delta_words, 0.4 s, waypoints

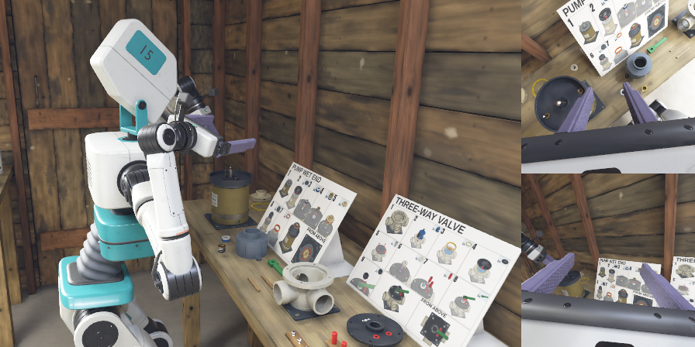R -74 193 1155, 52 7 85, 79 33 -51, 128. L -133 342 1609, 49 87 -8, -15 0 -99, 57. Base. Camera 656, 1 25 97, 100 -2 0

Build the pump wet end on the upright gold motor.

L right 12 down 142 near 33 tipleft 2 close 9
